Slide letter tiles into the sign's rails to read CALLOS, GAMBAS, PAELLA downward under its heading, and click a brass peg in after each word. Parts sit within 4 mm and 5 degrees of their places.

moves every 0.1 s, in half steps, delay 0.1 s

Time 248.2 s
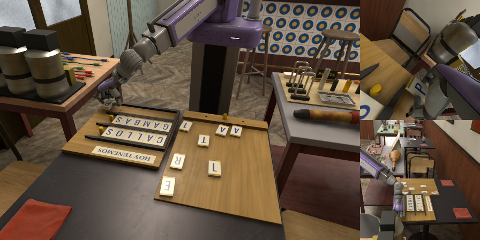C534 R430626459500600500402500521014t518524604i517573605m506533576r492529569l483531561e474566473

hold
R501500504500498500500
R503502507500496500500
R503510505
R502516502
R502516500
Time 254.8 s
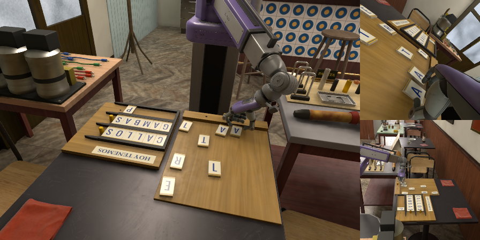C534 R558627426500600500406500534021t517520605i517576605m506536586r492531578l482532570e577567443

R498520500
R500514500
R504508499
R509502498
R506502499
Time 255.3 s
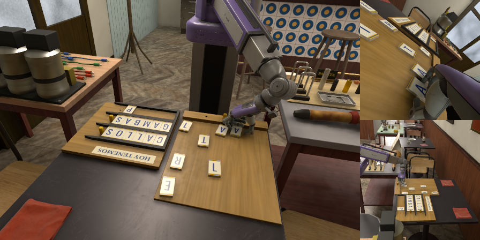C534 R558632426500600500406500535021t517520605i517576605m506536586r492531578l482532570e578571442

R502504500
R498504502
R495504503
R495506503
R498506502
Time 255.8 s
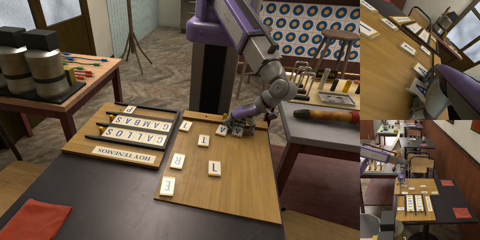C534 R559633426500600500406500535021t517520605i517576605m506536586r492531578l482532570e578572441

hold
Rt500503499i500497501
Rt500505499i500496501
hold
Rt500504499i500496500
Rt500499500i500499500
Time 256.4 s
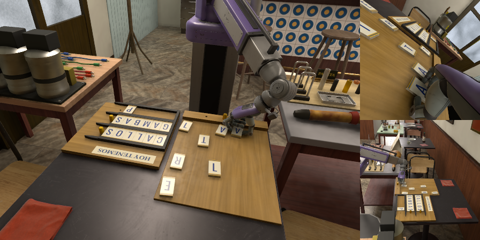C534 R558633426499600500406499535016t517524604i517574605m506536586r492531578l482532570e578572441

Rt500501499i500497499m500500498r500499497l501500499
Rm500498496r500499496l501499496
R500502500500500498500i500496500m500498496
Rt500502500m500498496r500499496l501499496
Rm500498496r500499496l501499496
Rm500499496r500499496
Rm500499496r500499496l501500497
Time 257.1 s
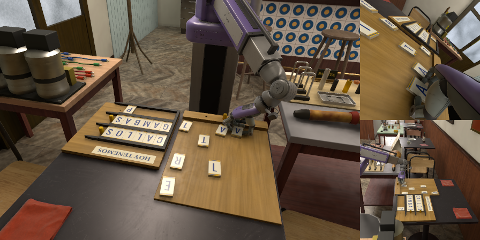C534 R558633426500600500406499535015t517524604i517574604m507534581r492530573l483531565e578572441

Rr500499496
R500498500m500500497r500500497
R500490500r500500497
R500480500t500503499
R498474502i501496499
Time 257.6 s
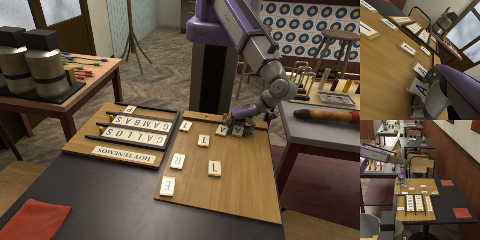C534 R559632426500600500406500535014t517524604i517573605m507533576r492529569l483531561e578572441

R484468501
R463460501
R436458501500498500500
R411466504
R395476505500496500500
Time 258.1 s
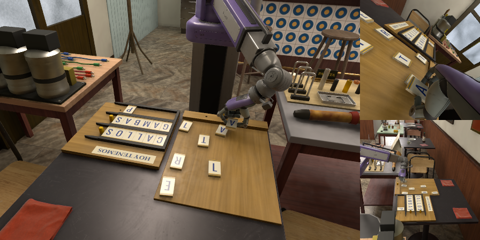C534 R549623426500600500406500534014t517524604i517573605m507533576r492529569l483531561e572564442

R387486504
R385494505500496502500
R384498507
R387498512500496502500
R385498513
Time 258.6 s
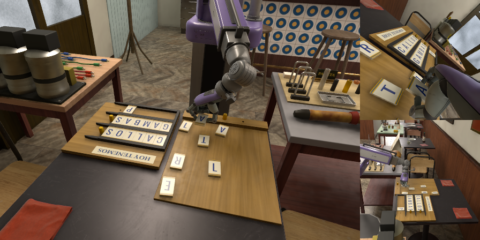C534 R520620427501600501405500531014t517524604i517573605m507533576r492529569l483531561e549561445

R389500516500496502500
R388500520
R387500524498496502500
R386498528
R388498530500496502500
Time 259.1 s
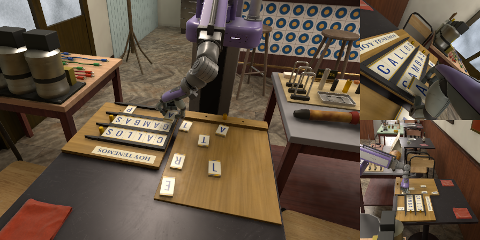C534 R492620432501600500404501528014t517524604i517573605m507533576r492529569l483531561e526561450

R391500535
R392500539500496502500
R396500542
R395500546500496502500
R396500548
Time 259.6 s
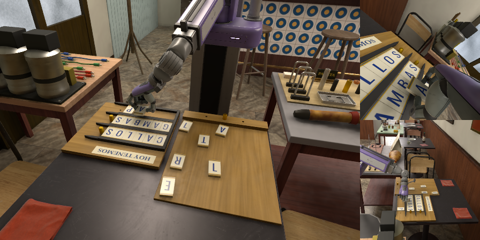C534 R464620442501600500403501525014t517524604i517573605m507533576r492529569l483531561e504560458

R397500553500496502500t501503499i500497499
R399502555
R404508552500496502500
R410516549
R428522541
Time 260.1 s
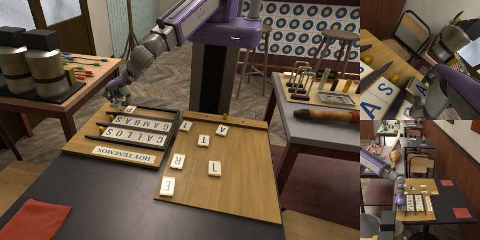C534 R438621455501600500402501522014t517524604i517573605m507533576r492529569l483531561e483561469

R454526527
R477522512502498502500
R493510505
R500502502
hold
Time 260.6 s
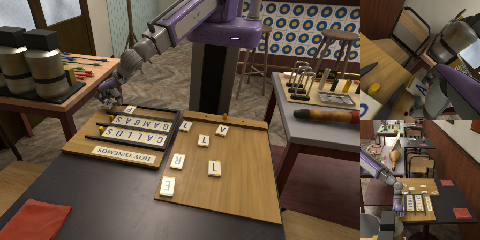C534 R430626460500600501402500521014t517524604i517573605m507533576r492529569l483531561e474566474

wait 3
R502500500
hold
hold
R500498500
hold
hold
R500498498498498500500
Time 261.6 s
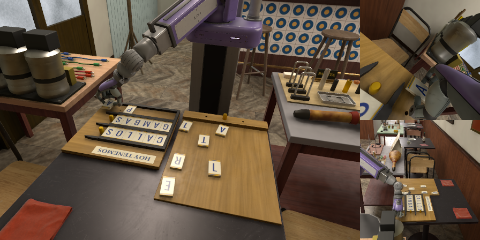C534 R430626460500600501402500521014t517524604i517573605m507533576r492529569l483531561e474566474

R501500496
R500508498
R500516500
R500516500
R500512500t500502500
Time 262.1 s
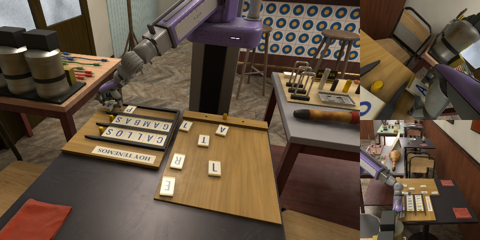C534 R430628459500600500402500520014t517524604i517573605m507533576r492529569l483531561e474567474

R502506498t500501500i500499500r500500499
R506502499t500499500i500501500r500500501
R511498498r499500500
R515498499t500499500i500501500r500500499
R519496498498500491500i500501500r500500499
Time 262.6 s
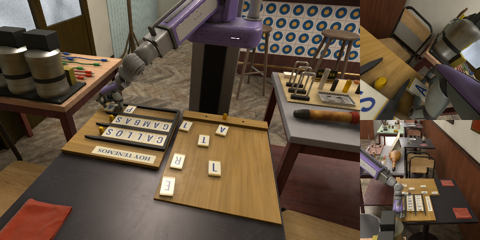C534 R432630459500600500402500520016t517523604i517574605m507533576r492529570l483531561e475569473

R521494496495500483500t500498501i500502500
R524492495494502478500i500502500
R526492495496502479500
R544494493
R564498488499500494500
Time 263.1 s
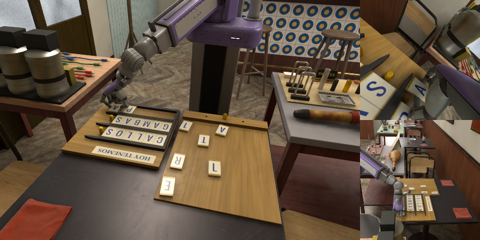C534 R438628457514599497403515521019t517521605i517576605m507533576r492529569l483531561e475565473

R572498486
R564500486
R538500491
hold
hold
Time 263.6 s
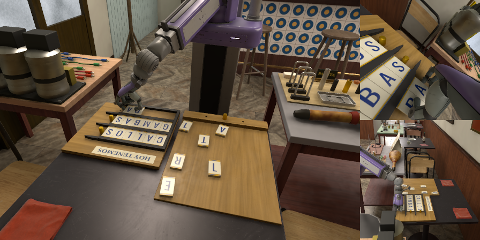C534 R453628454515599496403516521019t517521605i517577605m507533576r492529569l483531561e487564472

hold
R501482496
R501466484
R506464452500498502500t500499500m500501504r500501503l500500502
R508472418t499499500m500502507l499501506
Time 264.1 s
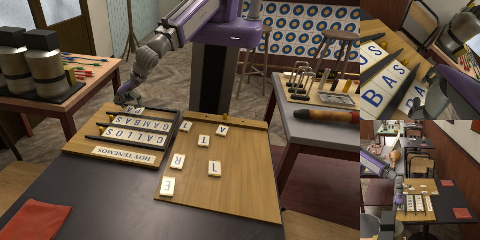C534 R453624452516599496404516521019t517521605i517577605m507533576r492529569l483531561e487561471

R511480394502498502500m500502508r499500505
R513486386501498504500m500502507r499500504l500501506
R515494385499498504500r499501503
R517498385499496504500m500501503r500501502l500501502
R519500386r500501502l500501502
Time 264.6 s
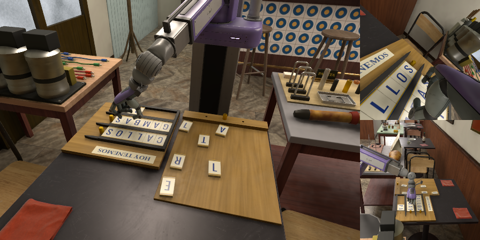C534 R456620424512599498403513519021t517520605i517577605m507536585r492530576l482531568e489559447

R521498386499496504500l500501502
R525498387499496504500
R533498388499496504500
R541498390499496504500
R546498393499496504500
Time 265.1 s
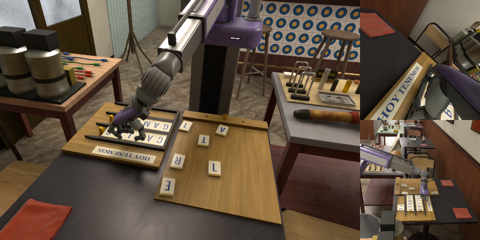C534 R463620394509600499402509516021t517520605i517577605m507536586r492531578l482532570e494561419

R555498401499496506500
R566498405499496506500
R579498414499496506500
R585500423501496506500
R586510436501496506500
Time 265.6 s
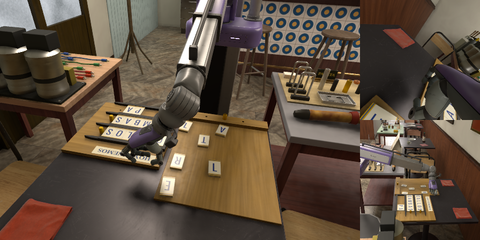C534 R480620369503600499401503512021t517520605i517577605m507536586r492531578l482532570e509563395

R580520449499496504500
R557528469500496502500
R532528484
R511518496
R502506500498500500500
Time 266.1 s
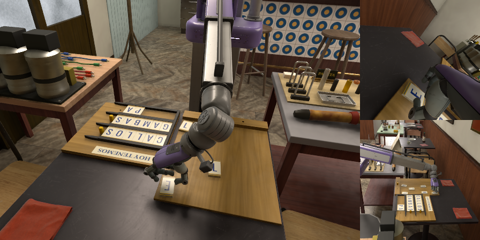C534 R495626359500600500400500510021t517520605i517577605m507536586r492531578l482532570e525569384

hold
hold
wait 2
R497496504
hold
R497496504
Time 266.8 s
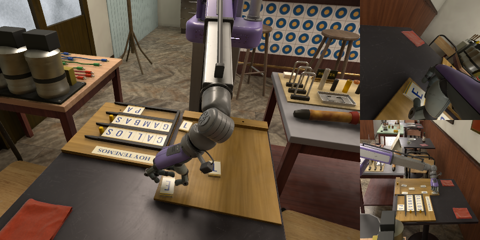C534 R495627359500600500400500510021t517520605i517577605m507536586r492531578l482532570e525570384

hold
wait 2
R501504504
R503512505502498500500
R501516504
R500516502
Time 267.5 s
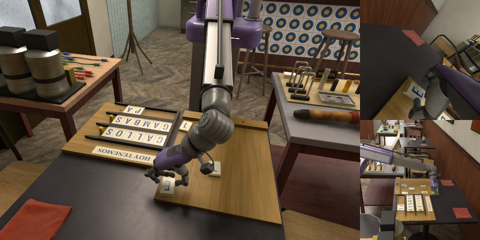C534 R495629359500600500400500509021t517520605i517577605m507536586r492531578l482532570e525571384

R500516502
R500516502
R500514502
R500510502
R500506502
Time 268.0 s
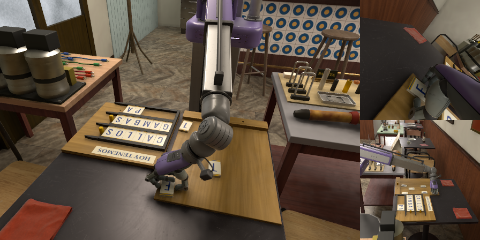C534 R495633359500600500400500509021t516520605i517576605m507536586r492531578l482532570e525575384

Rt500501499i500498500
R500504502t500504499i500495501
hold
Rt501504499
Rt501504499i501495500
Rt500499500i500499500
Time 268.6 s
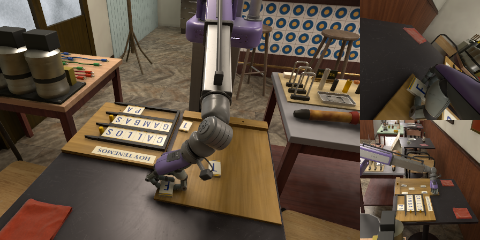C534 R495633359499600500400499509017t517523604i517574605m507536586r492531578l482532570e525575384

Rt500501500i501496499m500500498r500500498l501500499
Rm500498496r500499496l501499496
Rt500502499m500498496
R500502502t500502499m500498496r500499496l501499496
R500500502m500498496r500499496l501499496
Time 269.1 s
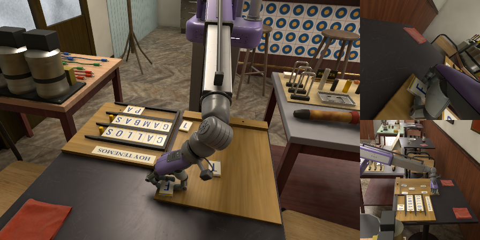C534 R495633359499600500400499509015t517524604i517573605m507534583r492530575l482532567e525575384

Rm500499496r500499496
Rt500503500m500499496r500499496l501500497
Rr500499496
Ri500496500m500500497r500500497
hold
R502492502
